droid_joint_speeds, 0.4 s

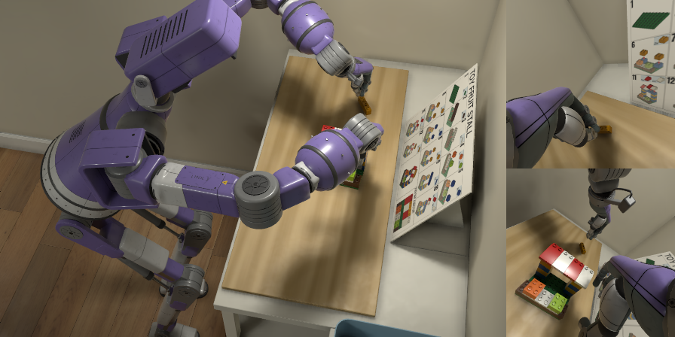R joints 130 21 -98 71 115 -55 -32, 605 23 157, 4 -2 -100, 25 97 -1, 38, tips 15 10 114, 15 83 115, 6 43 74, -10 41 66. L joints 143 42 -118 98 68 -85 109, 595 265 136, 1 0 -100, -60 -80 -1, 0, tips 15 -45 123, 23 -51 125, 6 -51 124, -10 -40 63. Torso joints 356. Base. Camera 507 -1076 1498, -10 61 -79, 99 10 -5

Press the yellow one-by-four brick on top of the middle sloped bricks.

[0.00, 0.00, 0.00, 0.00, 0.00, 0.00, 0.00, 0.60, 0.000, 0.000, 0.000, 0.000, 0.000, 0.000, 0.000, 0.000, 0.000, 0.000, 0.000, 0.000, -0.09, 0.20, -0.05, 0.03, -0.22, 0.36, -0.36, 0.74, -0.004, 0.086, 0.014, 0.011, -0.068, 0.011, 0.000, -0.065, 0.010, 0.000, 0.001, 0.010, 0.000, 0.000, 0.000, 0.000]
